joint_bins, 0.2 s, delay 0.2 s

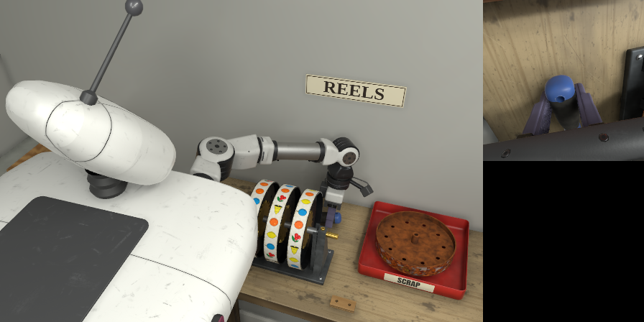R joints -12 96 105 74 73 87 30, 766 -225 24, -19 8 -98, -98 -4 18, 32. Torso joints 653. Base. Camera -238 -374 1009, 74 30 -60, 34 -94 -6

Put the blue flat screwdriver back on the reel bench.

128 128 128 128 128 128 128 97 128 128 128 128
